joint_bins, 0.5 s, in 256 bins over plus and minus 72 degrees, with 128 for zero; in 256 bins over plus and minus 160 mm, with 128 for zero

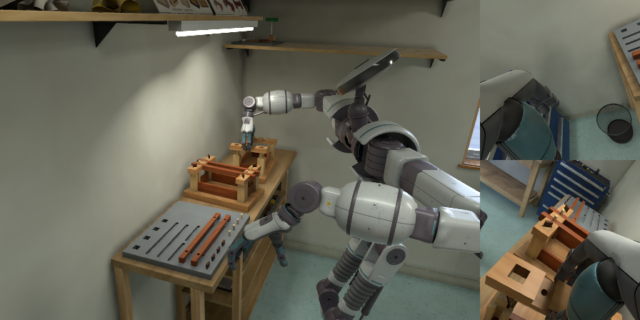R joints 97 96 -88 91 129 -81 -82, 457 -642 214, -7 3 -100, 30 95 1, 43, tips 21 26 153, 30 89 154, 5 90 155. L joints 105 104 -88 131 72 -58 32, 478 496 266, 0 0 -100, -100 0 0, 119, tips 22 14 152, 30 -130 154, 6 -130 154. Torso joints 527. Base. Camera 563 1358 920, -2 -93 -37, -100 2 2

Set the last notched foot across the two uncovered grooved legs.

127 128 127 126 129 128 125 59 128 129 128 128 128 128 128 128 128 128 128 128 128 128 128 128 255 128 128 128 128 128 128 128 128 128 128 128 128 128
